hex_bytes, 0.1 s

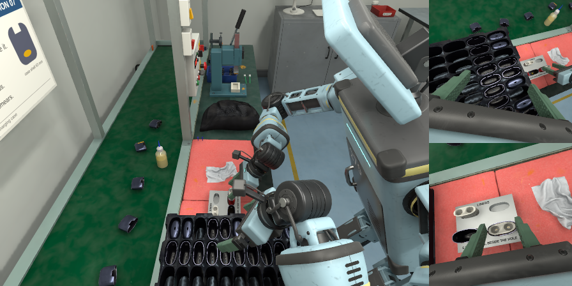R 51 782 681, -58 81 3, 6 0 100, 54. L 42 546 366, -48 82 31, 54 0 84, 110. Base. Camera 864, -1 64 77, 100 2 0

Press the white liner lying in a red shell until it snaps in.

805804803800800800A81800800800800800800000800800800
